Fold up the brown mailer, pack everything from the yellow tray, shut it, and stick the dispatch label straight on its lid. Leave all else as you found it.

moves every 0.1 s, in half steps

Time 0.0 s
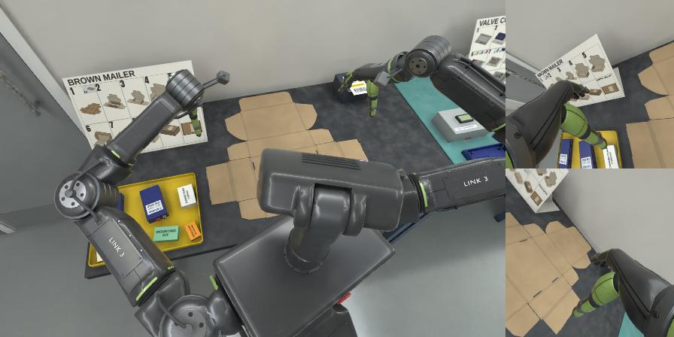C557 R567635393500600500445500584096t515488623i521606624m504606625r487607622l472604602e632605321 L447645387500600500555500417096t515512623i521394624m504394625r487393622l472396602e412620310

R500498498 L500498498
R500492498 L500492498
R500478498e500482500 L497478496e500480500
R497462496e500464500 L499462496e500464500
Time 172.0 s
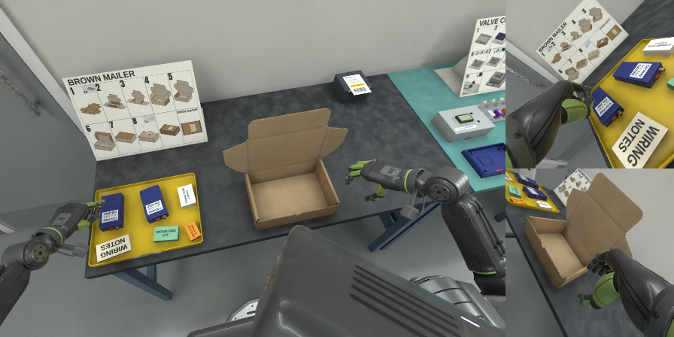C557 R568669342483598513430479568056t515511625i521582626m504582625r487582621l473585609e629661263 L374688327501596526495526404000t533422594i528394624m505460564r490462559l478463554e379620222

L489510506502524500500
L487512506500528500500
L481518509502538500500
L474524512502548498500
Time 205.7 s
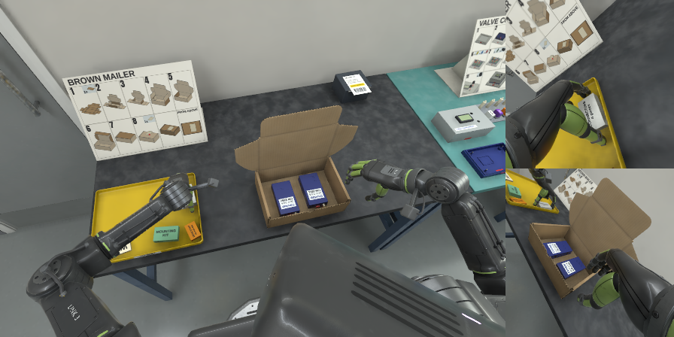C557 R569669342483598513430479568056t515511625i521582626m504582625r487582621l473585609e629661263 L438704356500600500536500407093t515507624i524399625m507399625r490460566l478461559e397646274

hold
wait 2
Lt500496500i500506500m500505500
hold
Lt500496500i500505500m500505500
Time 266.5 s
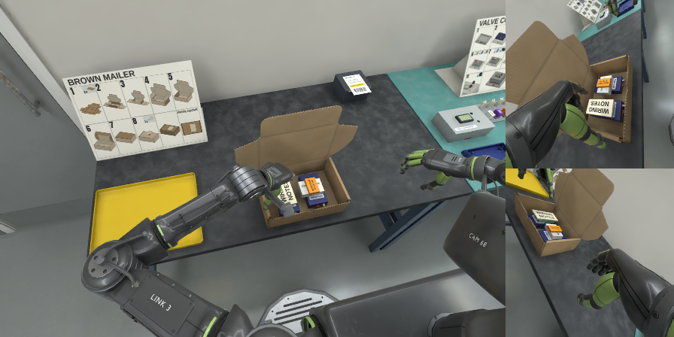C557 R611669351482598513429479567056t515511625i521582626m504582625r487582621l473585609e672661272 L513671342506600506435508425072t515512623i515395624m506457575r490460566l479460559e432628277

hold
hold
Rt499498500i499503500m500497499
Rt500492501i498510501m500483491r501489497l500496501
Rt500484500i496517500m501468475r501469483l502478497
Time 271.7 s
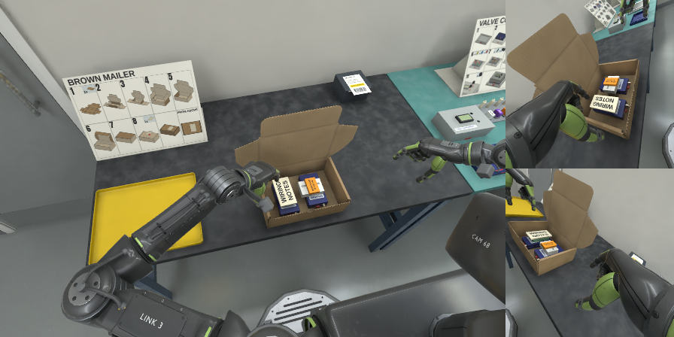C557 R606665360458590494438476575048t515503625i515589626m506544574r490540566l479539560e671659282 L502668342525597503447516417049t515497625i515411625m507456574r490460566l479460559e427628266

R460462588446514568500t500511500i500490500 L389474502487468445500t500490500i500510500
R462466577442520556500t500505500i500496500 L389474502487468447500t500495500i500505500
R468468564438526543500t500505500i500496500 L391472502487468447500t500494500i500504500
R475472545431532524500t500503500i500496500 L394474499485468446500i500502500
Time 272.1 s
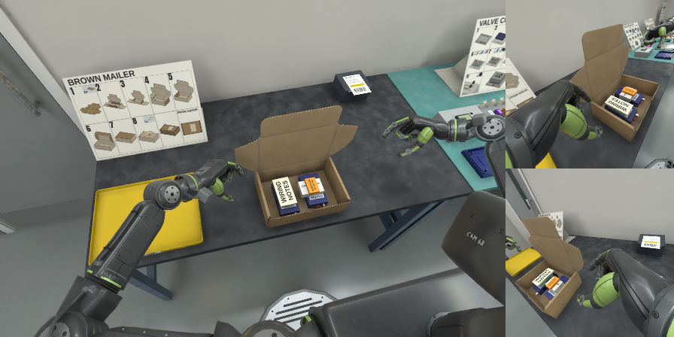C557 R598657375426560470459494591037t515511625i515582626m506544574r490540566l479539560e663660299 L479662343559580505476524406037t515489625i515418626m507456574r490460566l479460559e423626247

R481474530424536506500t501516498i501483498m500500498r500500498l500501498 L401474500483466446500
R484476525421538499500t500504499i500494499m500499500r500500499l501500500 L426476508472464452500t500498500i500505500
R485476523420538497500t500498500i500505500m500500501r500500501l500500501 L454476516457464458500t501490499i501513499m500500498r500500498l500500498
R485478523420536497500r500500501 L484478523443466463500t500497500i500503500m499500500r499500500l500501500
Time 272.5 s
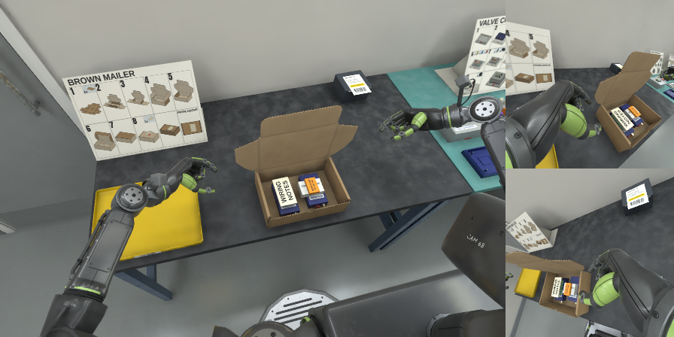C557 R594651380416539462484548586030t515516624i515577625m506543574r490540566l479539560e662653309 L465656345582557507508502400026t515482624i516428625m507456573r490460565l479460558e422625242

R485478521421536499500 L500478526434466466500t500502500i500495500m500500501r500500501e500486536
R485478519421536499500 L507478527430464467500i499492500
R485476517420536497500t500499500 L504478526428464467500l500500501
R483476517420536497500 L506480523428464467500
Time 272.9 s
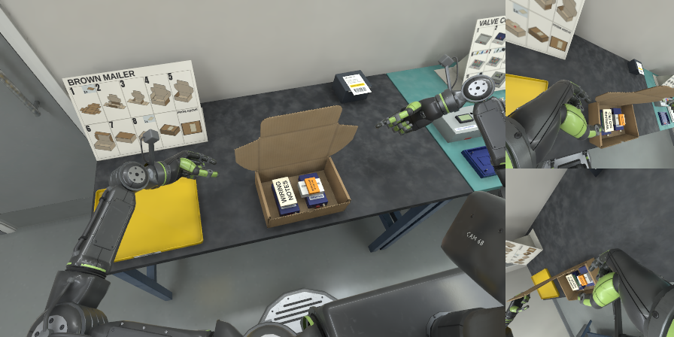C557 R590646385407519469503589546033t515514624i515580625m506544575r490540566l478539560e656646320 L467651351593537505525448418033t515486625i515420625m507456574r490460566l479461559e423623250

R483476517418536497500 L506478523428464467500
R482476515421536499500 L506478523430464467500
R480474513423536499500 L506478523430464467500e513486555
R464478506432528495500 L508478523430464467500e515484554
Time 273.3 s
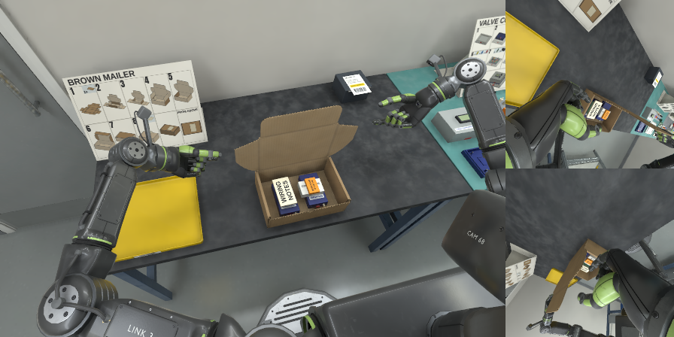C557 R586641390401506488508599488034t515513624i515580625m506544575r490540566l478539560e649641328 L468646357597517516522410463034t515486625i515420625m507456574r490460566l479461560e424620261

R445482497444520495500 L508476523430466467500e517482554
R421492487457512495500e462490529 L508480521429466465500
R410492480471504495500 L509474521432466467500
R441492485485500496500 L530478521439472474500
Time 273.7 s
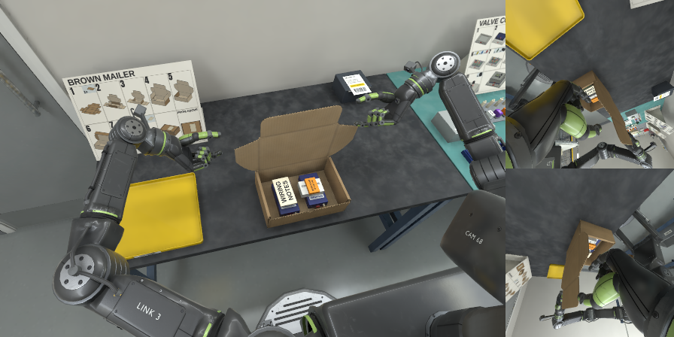C557 R569640387401507492510591460034t515513624i515580625m506544575r490540566l478539560e640638334 L470641363594506534500401516034t515486625i515420625m507456574r490460566l479461560e428617272

R478498491 L553484524450482480500
L579490523462490488500
R506500499500500500500 L591492524472496492500
R504498499 L563496512485500496500
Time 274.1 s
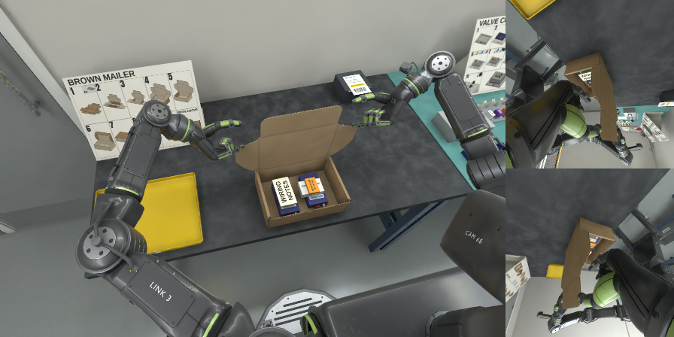C557 R568640387401508493510590459034t515513624i515580625m506544575r490540566l478539560e639638335 L486640369592507538490409541034t515486625i515420625m507456574r490460566l479461560e434616282

L523498502
L499498496500500500500
hold
hold
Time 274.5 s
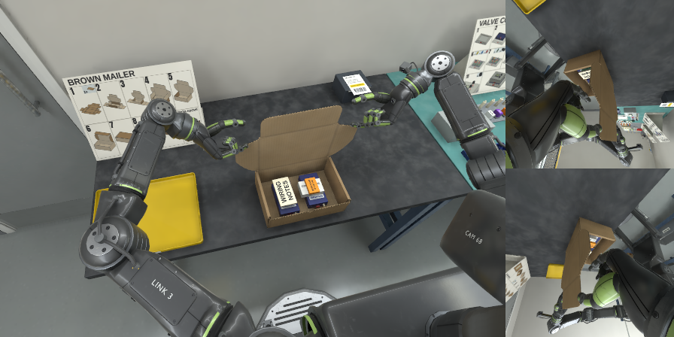C557 R568640387401508492510590459034t515513624i515580625m506544575r490540566l478539560e638638335 L486640368592507538490410542034t515486625i515420625m507456574r490460566l479461560e435616284

hold
L502496500
hold
hold
hold
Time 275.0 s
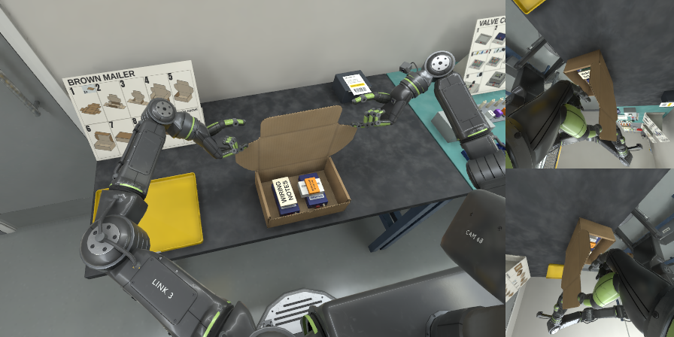C557 R568640387401508492510590459034t515513624i515580625m506544575r490540566l478539560e638638335 L486640369592507538490410541034t515486625i515420625m507456574r490460566l479461560e435616284

R480498491 L523498502
R459498486502502502500 L546498509502502500500e513494520
R451500486504502501500 L557498513504502501500
R453498487 L553496514
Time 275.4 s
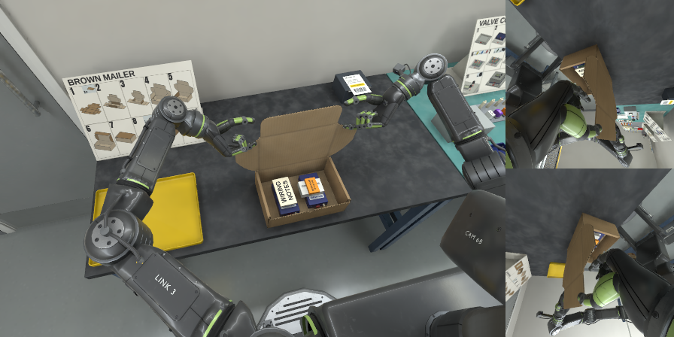C557 R561640386400507493509591460034t515513624i515580625m506544575r490540566l478539560e637640335 L494640371593507537491409540034t515486625i515420625m507456574r490460566l479461560e437615287

R451498486502502500500 L555498511502502500500
R455498485506502501500 L550498510506502501500
R473500486519502505500 L531500503519500505500
R492502487532500507500 L513500492532500507500
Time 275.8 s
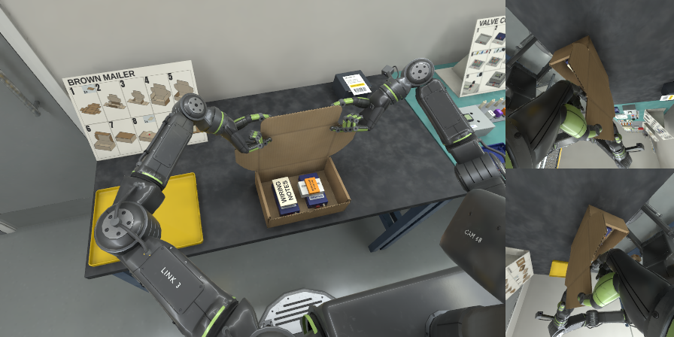C557 R552640383400506495508594466034t515513624i515580625m506544575r490540566l478539560e634642335 L504640374593506537493406534034t515486625i515420625m507456574r490460566l479461560e439616289

R504502485540500508500 L503502483540500508500
R507502481540500510500 L503502479542500507500
R507502481540500510500 L503502479540500508500
R505504481540500510500 L503502481540500510500
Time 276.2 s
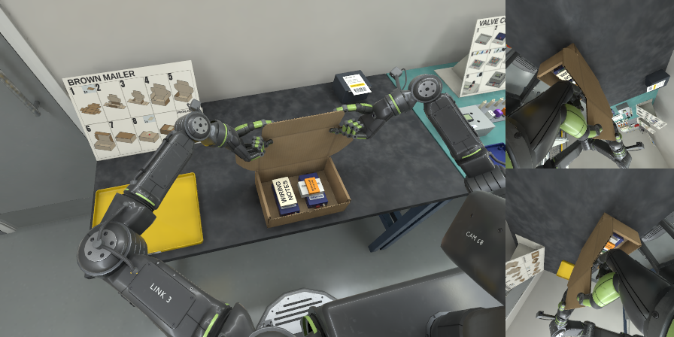C557 R553641380400501496502600494035t516513624i515581625m506544575r490540566l478539560e642648329 L504640370593501538498400506034t516487625i514420625m507456574r490460566l479461560e433619281

R505506483540500510500t498501500 L503504483540500510500e480506463
R505508483540500510500 L503506481540500508500i502499501e482508464
R505508483540500510500t497502500 L505508481542500507500e484510466
R505510483540500510500 L505510483542500509500t497500499e487516468
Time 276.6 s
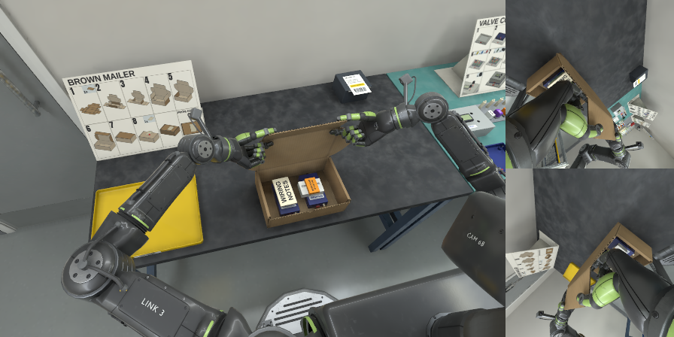C557 R554642376400496495495597524035t516512625i515580625m506544575r490540566l478539560e649653322 L505642366593495538505403476034t517487625i515420626m507456574r490460566l479461560e429620273

R504514485540500510500t497502499 L504512485540500510500e489522469
R504516487540500508500 L504514485540500508500t496500500e492522473
R504518489540500508500 L504516487542502507500t496500500i501497499e492520473
R505522491540500510500t496502500 L502520489542502507500t496500500
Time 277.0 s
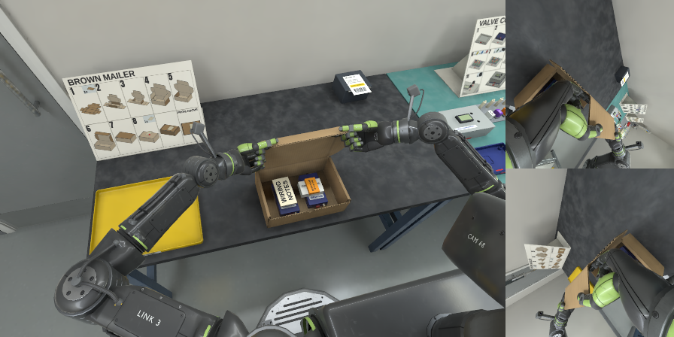C557 R554645373401492493489585551033t516513624i515579625m506544575r490540566l478539560e653659314 L506644363593491536511415449033t516487624i515422626m507456574r490460566l479461560e427624267

R503528493538502510500 L503528493540500508500t496500500
R502536498536502508500 L502534498536500508500i500496500
R500540502523500504500 L500538502521500505500
R499542506t496500500i500502501 L499540508508500501500
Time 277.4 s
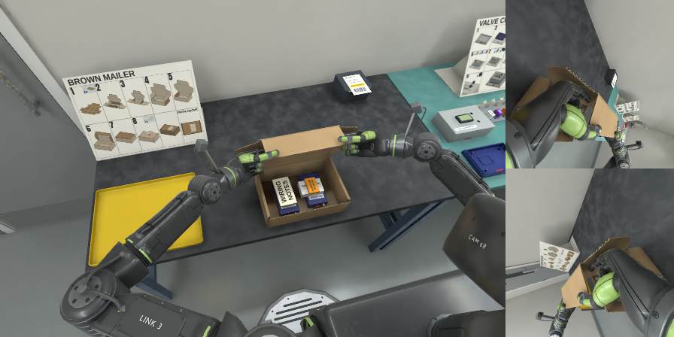C557 R555651373401488491486570570032t516514624i515579625m506544575r490540566l478539560e654665306 L506651362594488533515430431035t514487624i515420625m507456574r490460566l479461560e427630264

R499530506 L499526506i500497500
hold
L502500500
R500502498i500501499 Lt499499500
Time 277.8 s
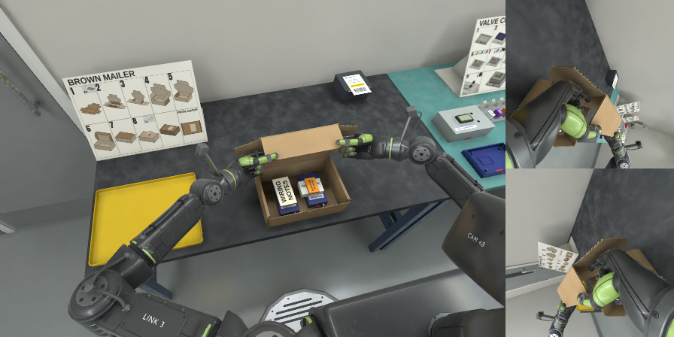C557 R555654374401488491485570570035t515513625i515581626m506544575r490540566l478539560e653666305 L506654363593487533515430430035t514488624i515419625m507456574r490460566l479461560e428633264

Li500499500
Lt500498500
Lt501494500i500506500m500500499r500500499l500500499
Rt497502500 Lt502489499i501511499m500500497r500500497l501500497
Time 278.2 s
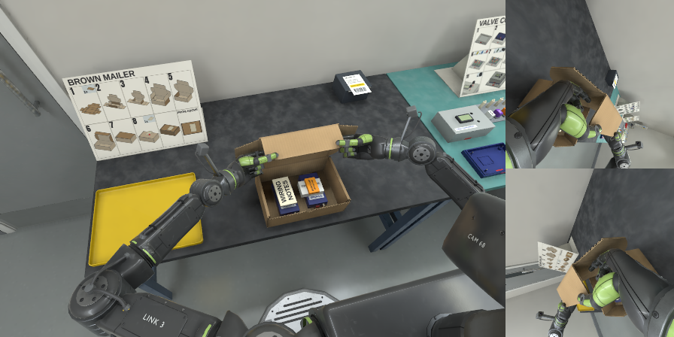C557 R555654373401488491485570570035t514513625i515581625m506544575r490540566l478539560e653666305 L506654363594487533515430430032t514486625i515422625m507456574r490460566l478461559e428633264

Ri500501500 Lt502487498i501513498
Lt500502500i499496500m500500501r500500501l500500501
Rt498502499i500499500 Lt500506500i499491501l500500502
Rt499502499 Lt499507500
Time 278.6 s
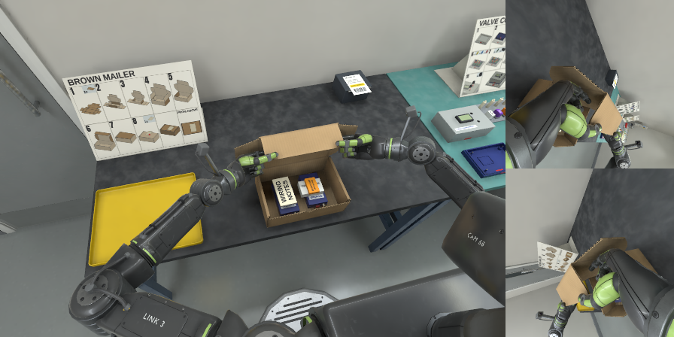C557 R555655374401488491485570570035t513512624i515581625m506544575r490540566l478539560e653666305 L506654364594487533515430430033t515486624i515421625m507456574r490460566l479461559e428634264

R500490498494500499500t500503499 L500488498496500499500
R502464500477500496500 L500464500477500496500t500501500
R505444503460500492500t500504500 L496444503460500492500t500499500
R516446510450500490500t500504500 L484446503450500490500
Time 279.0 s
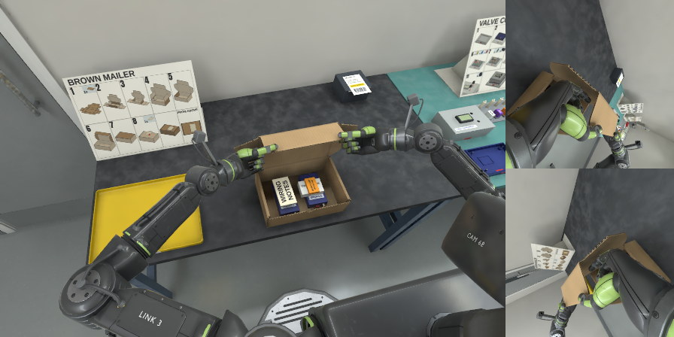C557 R555647374401490494488583554033t513514624i515581625m506544575r490540566l478539560e653662310 L505647364593490535512417446035t515488624i515420625m507456574r490460566l479461559e427627266

R531462513452500490500t501503500 L467464499450500490500
R551478514466498491500 L448478492465500494500
R565488512483498495500t501500500 L437488484481502497500
R566492509497494496500t501498500 L436494482496506503500
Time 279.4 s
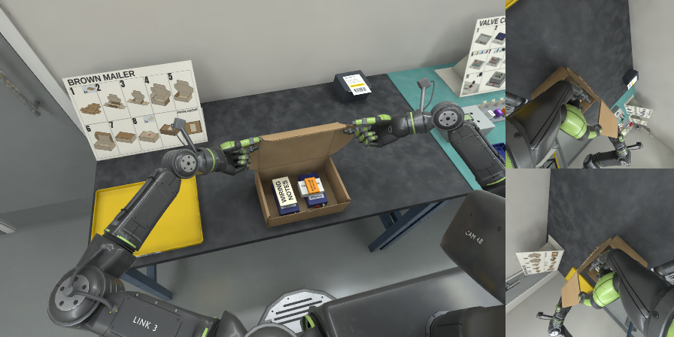C557 R566644378400495495493594535032t514516624i515581625m506544575r490540566l478539560e656654315 L493643362593494536508406466034t515487624i515420625m507456574r490460566l479461559e426623264

R558496507517488493500 L444498483512512514500e492494477
R545502505545478489500 L457500485537522530500
R534504498569470487500 L469502485557530541500
R530504495579466485500 L477506484566534546500
